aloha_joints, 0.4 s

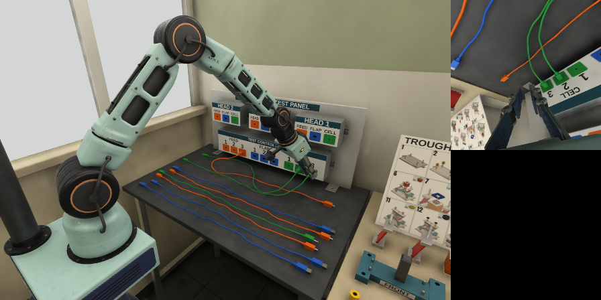R joints 16 37 -5 97 -8 11 16, 661 -249 117, 51 -26 -82, 46 89 1, 21. Torso joints 373. Base. Camera -134 -508 570, 71 57 -41, 62 -79 -3
[0.278, 0.645, -0.092, 1.700, -0.132, 0.192, 0.273, 0.15, 0.373, 0.000, 0.000, 0.000]

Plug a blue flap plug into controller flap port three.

[0.012, 0.662, -0.430, 1.750, -0.070, 0.229, 0.562, 0.15, 0.373, 0.000, 0.000, 0.000]
